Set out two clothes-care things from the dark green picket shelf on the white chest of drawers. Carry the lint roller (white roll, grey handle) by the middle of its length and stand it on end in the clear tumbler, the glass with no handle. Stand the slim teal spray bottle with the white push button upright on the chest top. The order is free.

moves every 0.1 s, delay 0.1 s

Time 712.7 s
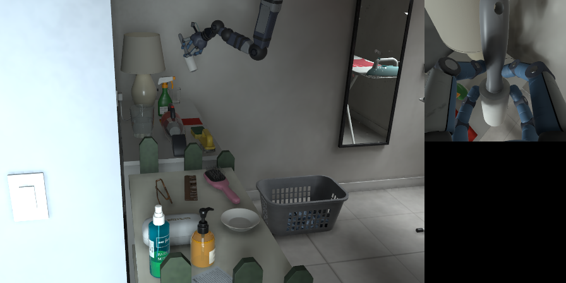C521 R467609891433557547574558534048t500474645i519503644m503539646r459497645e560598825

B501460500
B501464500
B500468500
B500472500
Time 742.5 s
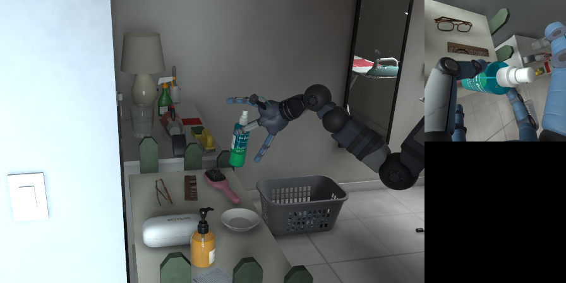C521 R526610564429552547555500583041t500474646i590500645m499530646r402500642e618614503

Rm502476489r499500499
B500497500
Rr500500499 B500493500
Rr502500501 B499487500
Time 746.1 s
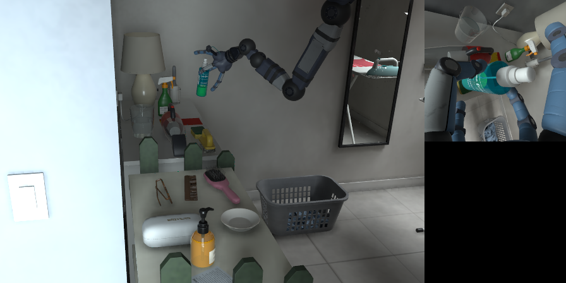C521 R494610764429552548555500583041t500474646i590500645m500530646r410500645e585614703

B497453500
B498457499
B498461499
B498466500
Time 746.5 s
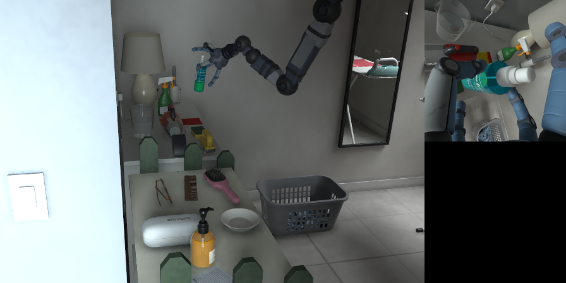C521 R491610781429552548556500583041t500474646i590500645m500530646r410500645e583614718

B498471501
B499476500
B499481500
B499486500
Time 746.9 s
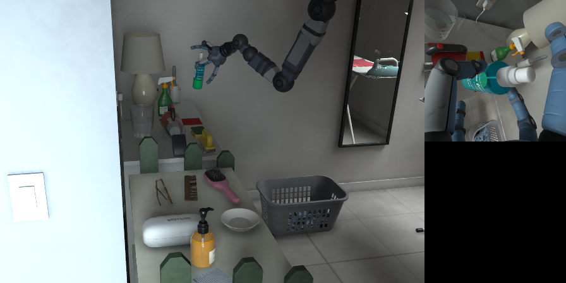C521 R489610793429552548556500583041t500474646i590500645m500530646r410500645e581614731

B499491500
hold
hold
hold
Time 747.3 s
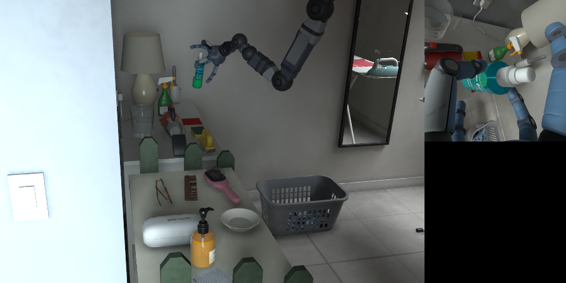C521 R489610796429552548556500583041t500474646i590500645m500530646r410500645e580614735

R498512504501499498500
R495526509501497496500
R494537512501495495500t500516493m500475489
R493542514500494495500
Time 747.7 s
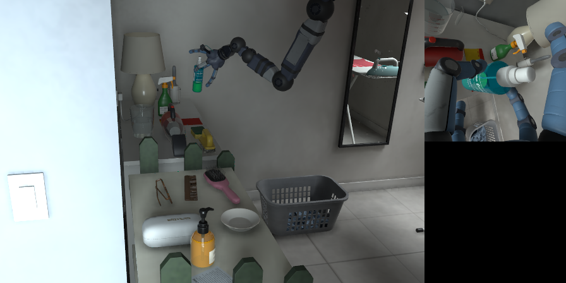C521 R488617798430554546553497585041t500474646i590500645m500530646r410500645e581614735

R493547513498494495500
R493548513496494496500
R494548512495494497500
R495547510495495498500
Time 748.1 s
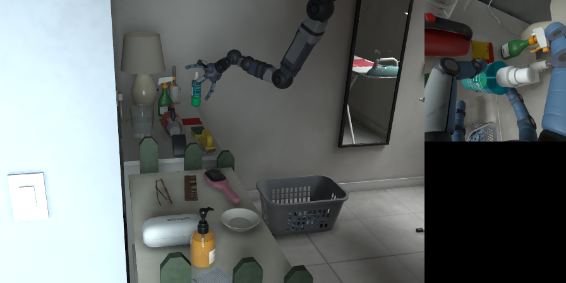C521 R484640804430561537544497590041t500473646i590500645m500530646r410500645e580612742

R497543506496497499500
R499538503497499500500
R500532502
R500527501
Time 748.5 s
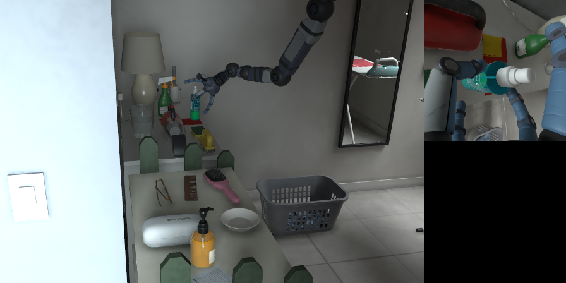C521 R483655806429563532542501591041t500473646i590500645m500530646r410500645e579611744

R500522500
R500518500501500499500
R500515500
R500512499500500499500
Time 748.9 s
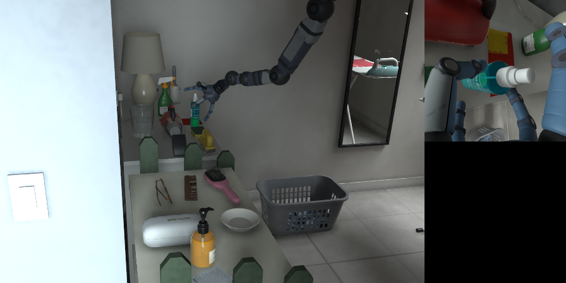C521 R483664806430563532542500591041t500473646i590500645m500530646r410500645e578610745

R500507500
hold
hold
hold
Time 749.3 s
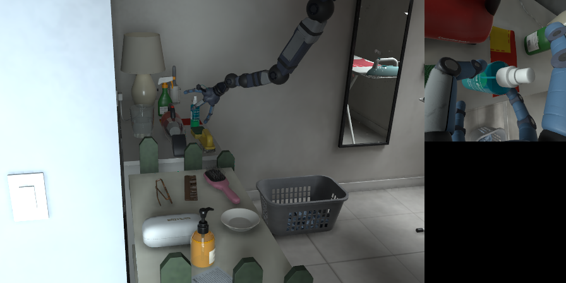C521 R483667806430564532542500591041t500473646i590500645m500530646r410500645e577609746

Rt500508497m500487496
Rt500499500m500499500
Rm500501500
hold
Rt500500499m500501500
Rt500499500i502500499m500501500r498500499
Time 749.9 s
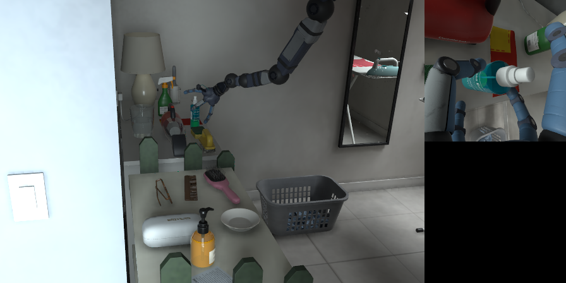C521 R483667806430564532542500591045t500471647i590500645m500532647r410500645e577609746

Rt500495500i503500499m500505500r497500499
Rt500489500i513500493m500509500r488500493
Rt500488500i517500491m500510500r484500490
Ri516500490m500506500r484500490
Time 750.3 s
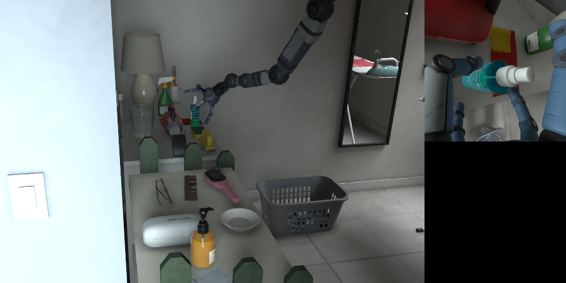C521 R483667806430564532542500591058t500464647i597500641m500538647r404500642e577609746

Ri512500491r487500491
Rr491500493
R503499499i508500493r494500495
R509496496
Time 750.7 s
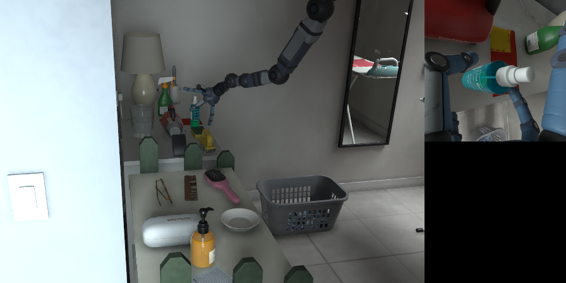C521 R483667806430564532542500591068t500458647i608500635m500542647r388500631e577609746

R517493493
R522490491500500501500i504500496
R528487488
R533484485501500502500
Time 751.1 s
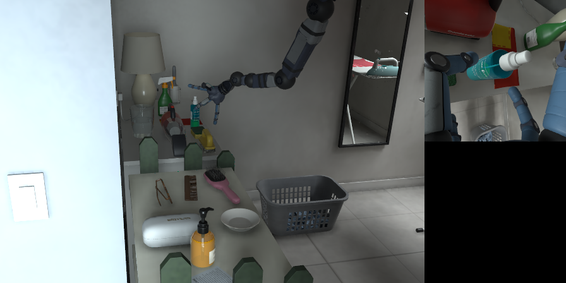C521 R491663803430563532542500591068t500458647i613500631m500542647r386500629e584613741

R534483485502500502500i502500498
R530484487502500503500
R525486489502500504500
R521488490501500503500
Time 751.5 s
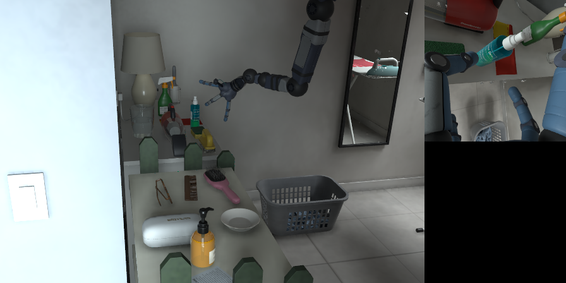C521 R504656797428560534542500591068t500458647i612500632m500542647r386500629e596619731

R515491493501500502500
hold
hold
hold
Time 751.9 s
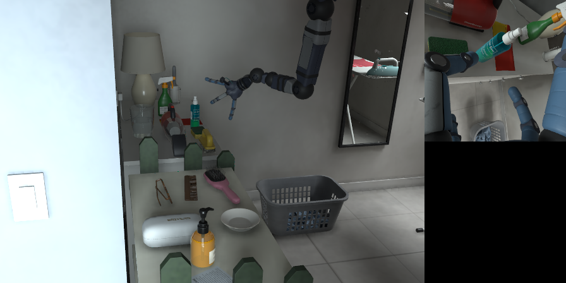C521 R510653794426558535542499591068t500458647i612500632m500542647r386500629e601620726

hold
R500500500
hold
R500500501
hold
R500500501
hold
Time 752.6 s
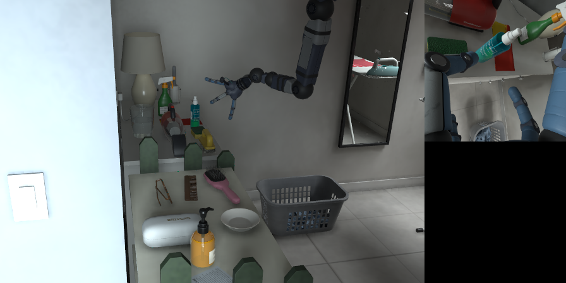C521 R509653794426558535542499591068t500458647i612500632m500542647r386500629e601620726

hold
hold
hold
hold
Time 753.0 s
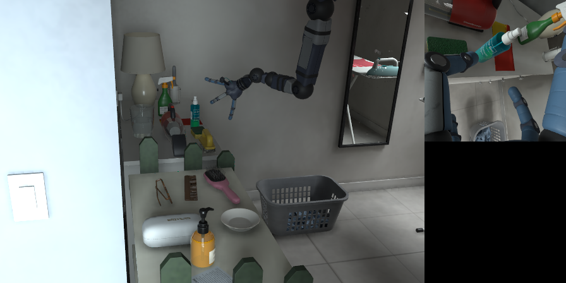C521 R509653794426558535542499591068t500458647i612500632m500542647r386500629e601620727

hold
hold
hold
hold
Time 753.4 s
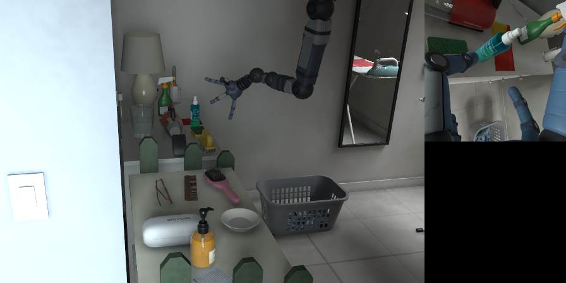C521 R509653794426558535542499591068t500458647i612500632m500542647r386500629e601620727

done
